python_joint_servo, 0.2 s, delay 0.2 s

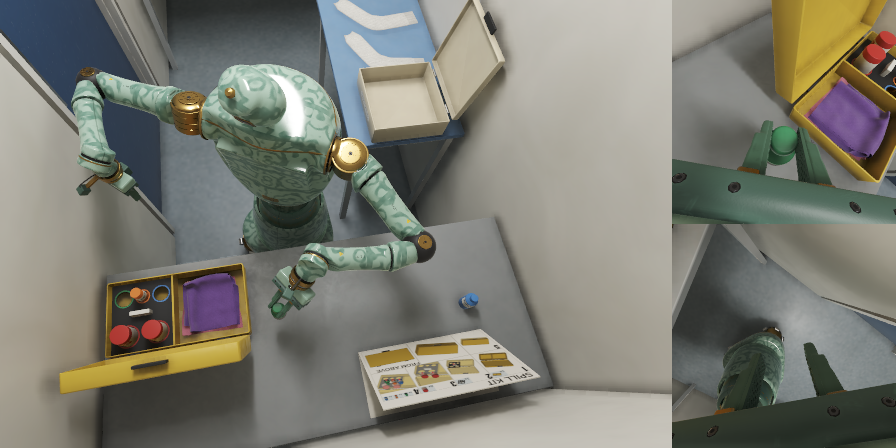R joints 118 97 -99 136 136 -120 96, 322 -395 164, 0 0 -100, -26 -97 0, 46. L joints 88 59 -76 129 77 -73 65, 530 167 186, 61 -35 -71, -50 -87 -1, 26. Torso joints 261. Base. Camera 678 305 1304, -37 -4 -93, -28 96 7
right.servo_j([2.067, 1.688, -1.722, 2.374, 2.369, -2.099, 1.675])
right.gripper.move(0.046)
left.servo_j([1.534, 1.033, -1.327, 2.245, 1.340, -1.275, 1.127])
left.gripper.move(0.026)
torso.move(0.261)
base.move(0.000, 0.000, 0.000)

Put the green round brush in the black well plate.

right.servo_j([2.067, 1.683, -1.721, 2.378, 2.372, -2.101, 1.684])
left.servo_j([1.532, 1.040, -1.326, 2.245, 1.340, -1.268, 1.120])
left.gripper.move(0.000)
base.move(-0.037, -0.055, -0.135)
